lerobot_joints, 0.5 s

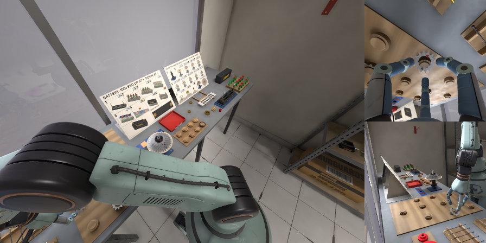R joints -46 43 81 -21 56 55, 427 379 57, 12 -18 -98, 99 6 11, 53, tips 0 -34 146, 30 17 147, -30 17 147. Torso joints 280. Base. Camera 22 149 673, 42 -52 -74, -77 -63 0
{"j1.pos": -45.6, "j2.pos": 42.9, "j3.pos": 80.7, "j4.pos": -21.1, "j5.pos": 55.5, "j6.pos": 55.1, "grip.pos": 37, "thumb_x.pos": 0.0, "thumb_y.pos": -34.4, "thumb_z.pos": 146.5, "index_x.pos": 29.6, "index_y.pos": 17.0, "index_z.pos": 146.7, "middle_x.pos": -29.6, "middle_y.pos": 17.3, "middle_z.pos": 146.6, "t1.pos": 280.0, "forward.pos": 0.0, "left.pos": 0.0, "turn_left.pos": 0.0}

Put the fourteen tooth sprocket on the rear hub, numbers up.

{"j1.pos": -45.5, "j2.pos": 43.4, "j3.pos": 80.9, "j4.pos": -21.3, "j5.pos": 54.9, "j6.pos": 55.3, "grip.pos": 37, "thumb_x.pos": 0.0, "thumb_y.pos": -34.5, "thumb_z.pos": 146.3, "index_x.pos": 29.6, "index_y.pos": 17.1, "index_z.pos": 146.6, "middle_x.pos": -29.7, "middle_y.pos": 17.3, "middle_z.pos": 146.6, "t1.pos": 280.0, "forward.pos": 0.1, "left.pos": 0.1, "turn_left.pos": 0.0}
